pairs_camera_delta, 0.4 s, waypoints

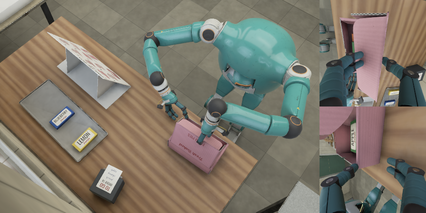R 105 49 1561, 51 79 35, -62 5 78, 66, tips 0 -42 145, 12 41 147, -12 41 146. L 195 138 1341, -10 57 82, -59 63 -51, 40, tips 0 28 144, 12 -29 146, -12 -29 146. Base. Camera 1479, -1 -45 -89

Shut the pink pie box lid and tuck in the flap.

R: position x=+0 y=+5 z=+14 rotation rx=+2.0 ry=-1.3 rz=+0.6 grip=-16 thumb thumb_x=+0 thumb_y=+22 thumb_z=-2 index index_x=+0 index_y=+0 index_z=+0 middle middle_x=+0 middle_y=+0 middle_z=+0 | L: position x=+20 y=-9 z=+49 rotation rx=+0.3 ry=+0.1 rz=-0.3 grip=-12 thumb thumb_x=+0 thumb_y=-5 thumb_z=+0 index index_x=+0 index_y=+5 index_z=+0 middle middle_x=+0 middle_y=+6 middle_z=+0 | base forward=+0 left=+0 turn_left=+0.0
